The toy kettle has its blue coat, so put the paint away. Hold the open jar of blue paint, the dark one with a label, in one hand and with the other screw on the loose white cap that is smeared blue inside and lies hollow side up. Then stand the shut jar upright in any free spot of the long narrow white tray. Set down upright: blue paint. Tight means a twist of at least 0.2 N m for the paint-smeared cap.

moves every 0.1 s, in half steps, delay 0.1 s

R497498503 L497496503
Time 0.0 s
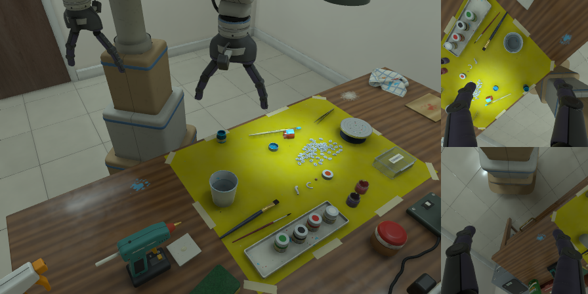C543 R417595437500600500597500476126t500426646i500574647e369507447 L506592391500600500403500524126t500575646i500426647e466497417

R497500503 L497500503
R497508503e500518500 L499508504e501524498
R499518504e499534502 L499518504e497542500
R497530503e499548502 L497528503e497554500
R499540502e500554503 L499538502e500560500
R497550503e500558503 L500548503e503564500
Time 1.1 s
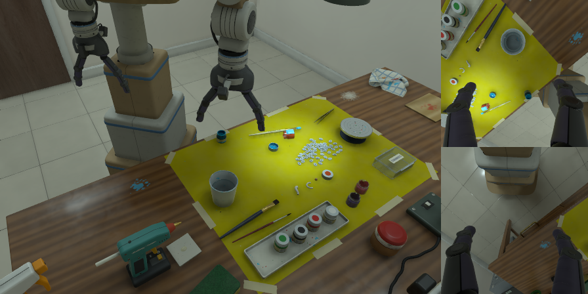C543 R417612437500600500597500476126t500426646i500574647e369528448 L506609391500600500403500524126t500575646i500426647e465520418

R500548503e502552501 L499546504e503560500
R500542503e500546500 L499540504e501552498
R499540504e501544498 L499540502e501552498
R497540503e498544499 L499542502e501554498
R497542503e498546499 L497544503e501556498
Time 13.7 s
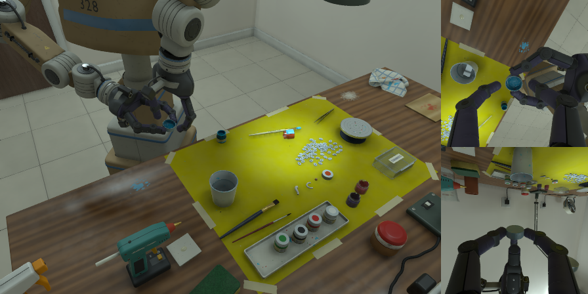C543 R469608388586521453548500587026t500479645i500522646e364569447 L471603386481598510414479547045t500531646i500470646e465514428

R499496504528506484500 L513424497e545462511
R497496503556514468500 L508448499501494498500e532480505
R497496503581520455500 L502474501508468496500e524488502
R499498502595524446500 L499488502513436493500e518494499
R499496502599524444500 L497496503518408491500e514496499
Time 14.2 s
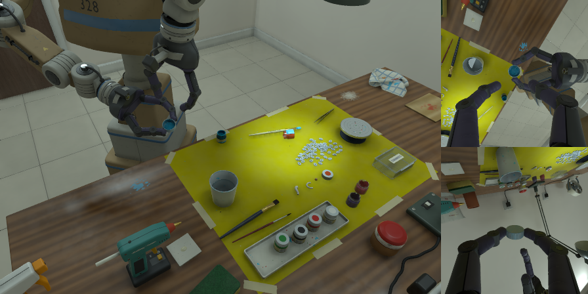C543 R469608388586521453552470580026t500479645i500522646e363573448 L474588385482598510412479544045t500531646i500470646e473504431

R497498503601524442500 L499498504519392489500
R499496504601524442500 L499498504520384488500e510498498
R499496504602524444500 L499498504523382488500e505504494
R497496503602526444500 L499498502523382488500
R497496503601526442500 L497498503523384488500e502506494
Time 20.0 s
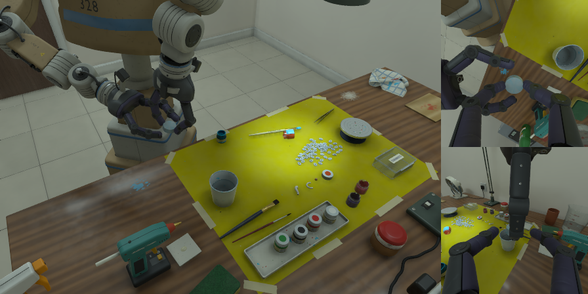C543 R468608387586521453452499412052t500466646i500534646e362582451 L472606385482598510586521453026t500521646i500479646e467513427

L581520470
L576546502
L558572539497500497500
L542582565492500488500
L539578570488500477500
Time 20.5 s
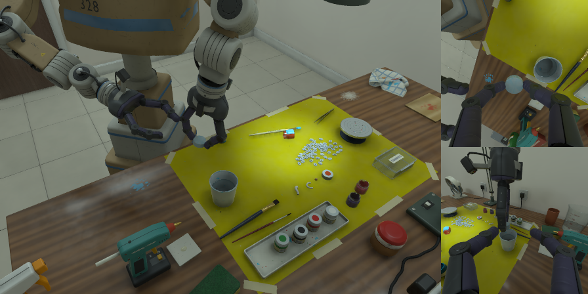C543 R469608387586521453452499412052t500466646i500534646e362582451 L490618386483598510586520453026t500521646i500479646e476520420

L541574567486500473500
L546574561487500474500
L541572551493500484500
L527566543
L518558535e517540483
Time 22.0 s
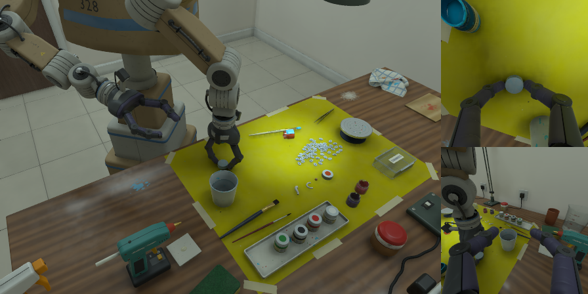C543 R468608387586521453452499412052t500466646i500534646e362581451 L503657405500600501588500452031t500524646i500476647e466547416

Lt500506500i500494500
Lt500503500i500497500
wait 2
L500484503
L499466504t500503500i500497500
L499444517
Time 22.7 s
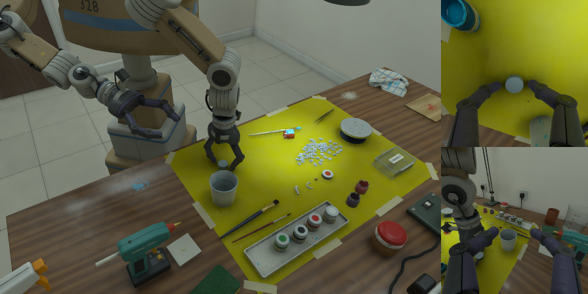C543 R469608387586521453452499412052t500466646i500534646e362581451 L503656405500600501588500452044t500531646i500470647e466547416

L497434536501500498500
L497448567505500497500
L496470594508500496500
L497490606509500495500
L496498597508500496500
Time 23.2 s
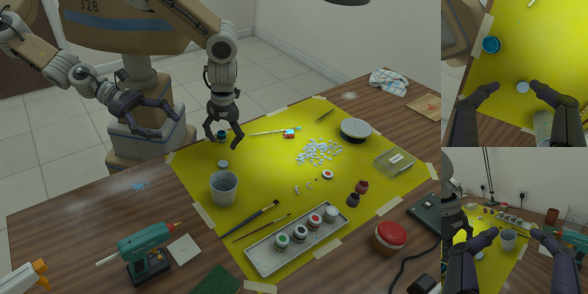C543 R468608387586521453452499412052t500466646i500534646e362581451 L502644417502600503588500452049t500533646i500467647e460538419

L496500574507500498500
L497498549504500498500
L498498524
R497496503 L498498512
hold
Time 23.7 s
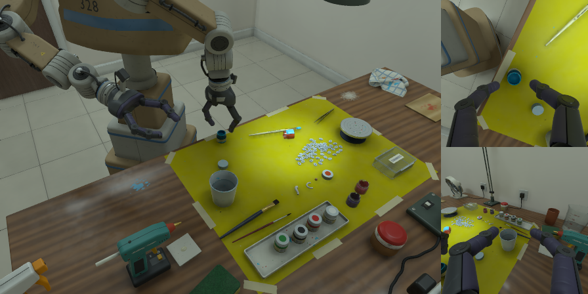C543 R469608387586521453452499412052t500466646i500534646e362581451 L502644433504600507588500452049t500533646i500467647e457540421

hold
L499506502i500501500e505500497
L499518502t500495499i500507499e507514495
L499532502t500497500i500503500
L500540503t500494499i500509498
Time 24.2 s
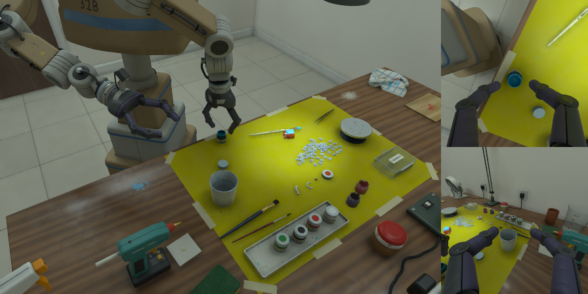C543 R468608387586521453452499412052t500466646i500534646e362581451 L502647433504600507588500452044t500531646i500471646e458541420

L499536502500500500500t500500501i500499500
L499526502
L499512502
Li500498501
L500498503
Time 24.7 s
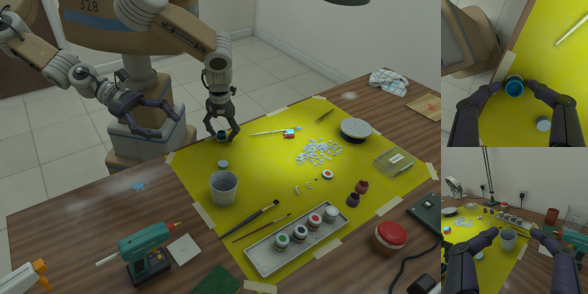C543 R468608387586521453452499412052t500466646i500534646e362581451 L502655433504600508588500452043t500530646i500471646e459549419

Lt500494499i500504500
Li500505500
Lt500494500i500505500
Lt500496500i500505500
Lt500496500i500505500
Lt500495500i500505500
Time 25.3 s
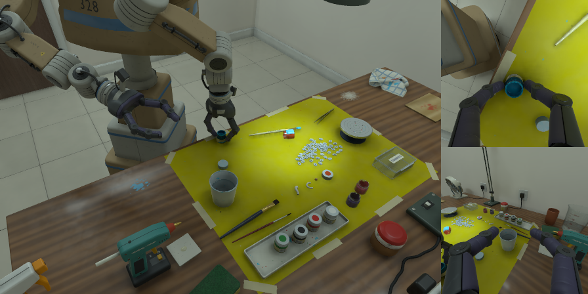C543 R468608387586521453452499412052t500466646i500534646e362581451 L502655433504600508588500452031t500523646i500476647e459549419

Lt500495500i500505500
Lt500498499i500505498
Lt500492497i500514495
Lt500486494i500522491
Lt500484493i500523490
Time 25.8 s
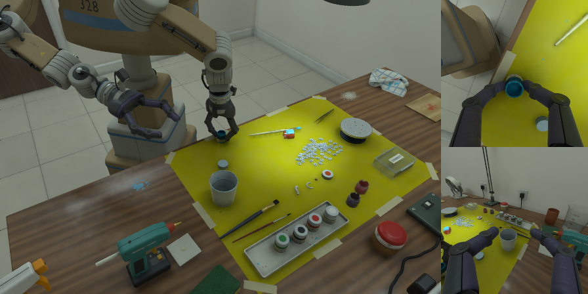C543 R468608387586521453452499412052t500466646i500534646e362581451 L502655433504600508588500452024t500521646i500479646e459549419

Lt500483494i500523491
L499494502t500484494
L500482500
L502464494
L502440481
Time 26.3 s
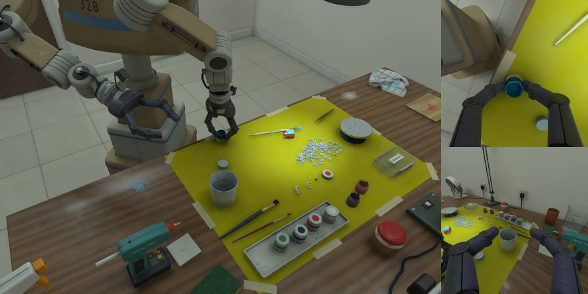C543 R468608387586521453452499412052t500466646i500534646e362581451 L502654433504600507588500452022t500519645i500480646e459548419

L501420464
L497412443e494416521
L493416430502500501500e504418521
L486422419505500507500e516426515
L480430420508500512500e532444505
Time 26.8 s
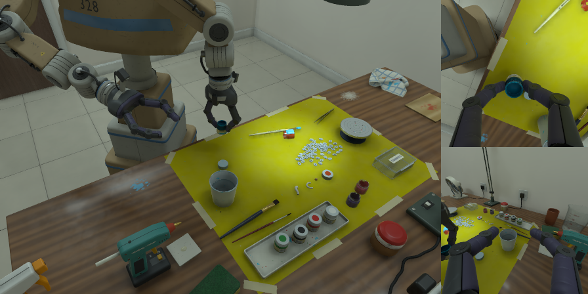C543 R468608387586521453452499412052t500466646i500534646e362581451 L502636422504600508588500452022t500519645i500480646e458531423

L472436421512498520500e552456493
L465440423512498523500e564466488
L460438422511500519500e563470489
L458434422507500513500
L454432424
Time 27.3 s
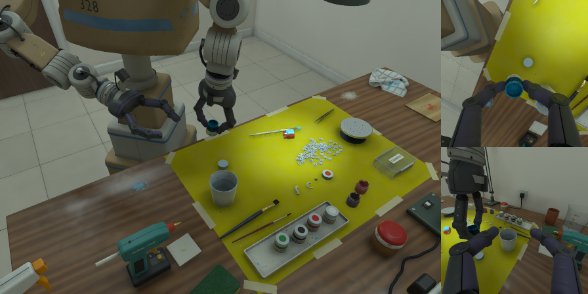C543 R469608387586521453452499412052t500466646i500534646e362581451 L495620401489598517587517453022t500519645i500480646e470519423

L450434428500500503500
L444440439
L441452455
L439474484
L438494509
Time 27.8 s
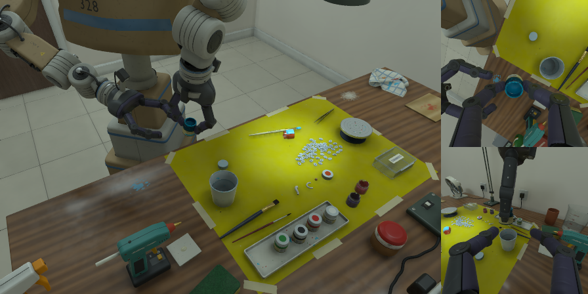C543 R468608387586521453452499412052t500466646i500534646e362581451 L482604384487597519586521453022t500519645i500480646e478514423

L447504521
L460506521
L480504515
L492500509
hold
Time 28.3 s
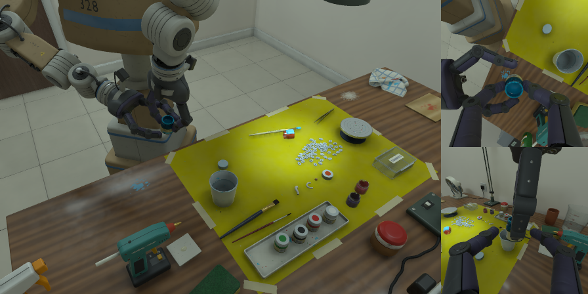C543 R468608387586521453452499412052t500466646i500534646e362581451 L470605386487597518586521453022t500519645i500480646e471514425

hold
Rt500504500i500496500 Lt500482492i500527488
Rt500505499i500492499 L498496506t500477490i500533484
Rt500504500i500496500 Lt500477489i500534483
Rt500504500i500496500 Lt500477489
Rt500504501i500496501
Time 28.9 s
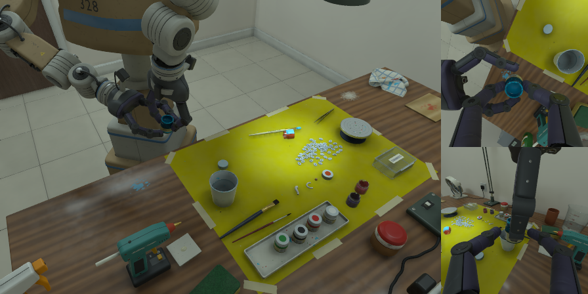C543 R468608387586521453452499412042t500470645i500529646e362581451 L470605386486597518586521453022t500519645i500480646e470513426

Rt500504501
Rt500504500i500496500
Rt500505500i500495500
Rt500506500i500495500
Rt500505500i500495500
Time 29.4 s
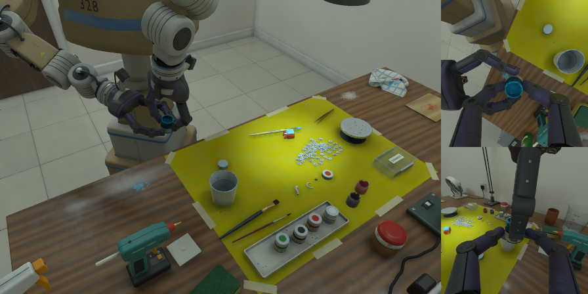C543 R468608387586521453452499412031t500476646i500524647e362581451 L470605386486597518586521453022t500519645i500480646e470513426

Rt500502500i500498500
Rt500510496i500484494
Rt500520491i500472487
Rt500525488i500465482 Lt500482493i500527488
Lt500494498i500510497
Rt500524489i500465482 Lt500501500i500499500
L500498503t500503500i500497500
Lt500505500i500496500
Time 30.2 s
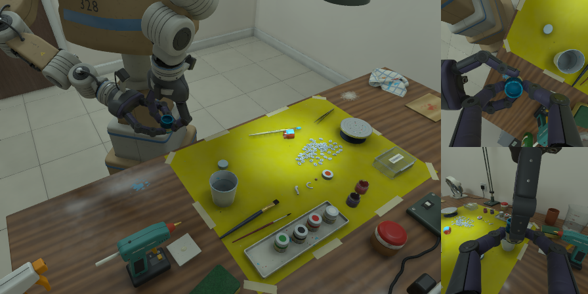C543 R469608387586521453452499412023t500481645i500520646e362581451 L470605386486597518586521453023t500519645i500479646e470513426

Lt500511500i500491500
Li500491500
Li500495500
hold
Lt500500501
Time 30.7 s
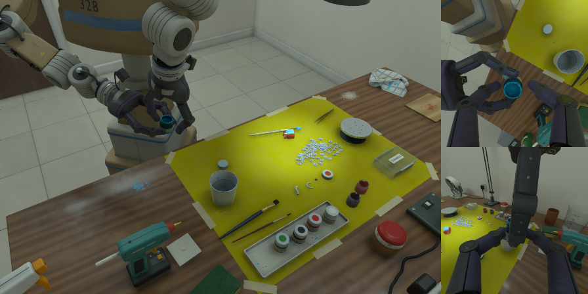C543 R468608387586521453452499412023t500481645i500520646e362581451 L470605386486597518586521453045t500531645i500469647e470513425

L499494504
L502480501
L508464499
L528450487
L552452477t500502500i500498500
L567498484499500502500
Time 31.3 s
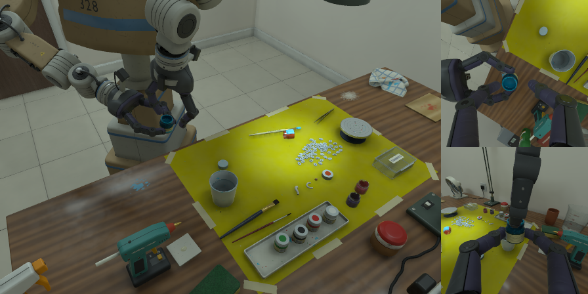C543 R468608387586521453452499412023t500481645i500520646e362581451 L473599385486597518586521453046t500531646i500469647e474511426

L567556503t500502500
L553592527496500502500
L538598546494500501500
L532594556488500493500
L533590558484498485500
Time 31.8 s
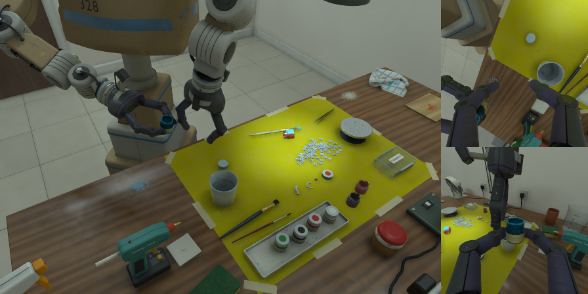C543 R468608387586521453452499412023t500481645i500520646e362581451 L488615388485598516586521453049t500533646i500467647e477517421

L541586554480498476500
L548584549480500474500
L548586546485502483500
L539584544492500494500
L529570537496500499500
